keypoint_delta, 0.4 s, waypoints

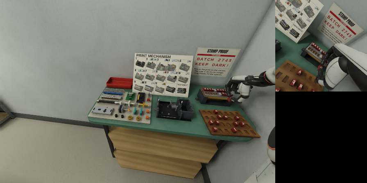R 546 426 494, 0 100 1, 9 -1 100, 4, tips 24 47 155, 25 84 157, 9 62 93, -14 57 83, -30 57 75. Base. Camera 535, 0 60 80, 100 0 0

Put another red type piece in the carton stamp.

R487471573498499504499499495t501504497i501495498m500501496r499502497l500502497 B500500500
